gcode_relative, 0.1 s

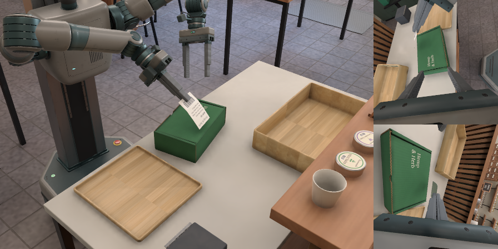R 682 58 189, 76 27 -59, 55 20 81, 0. L 565 217 171, 43 -38 -82, -89 -34 -31, 77. Base. Camera 1516 -673 927, -60 53 -61, 66 75 -1

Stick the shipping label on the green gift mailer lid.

T1 G91 G1 X-2.6 Y1.8 Z0.0 A0.0 B0.0 C0.0 S0.5
